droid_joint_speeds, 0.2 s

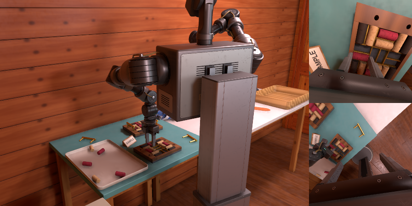R joints 120 26 -113 137 -65 12 -146, 379 -181 352, 0 0 -100, -27 -96 0, 110. L joints 78 2 -124 82 -55 -8 -84, 465 61 40, 0 0 -100, -97 -25 0, 47. Torso joints 916. Base. Camera -851 641 766, 86 -40 -32, -43 -90 -1

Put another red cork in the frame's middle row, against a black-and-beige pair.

[0.01, 0.00, 0.01, 0.03, 0.00, 0.00, 0.03, 0.00, 0.03, 0.02, 0.02, 0.05, -0.02, 0.03, 0.02, 0.44, 0.000, 0.000, 0.000, 0.00]
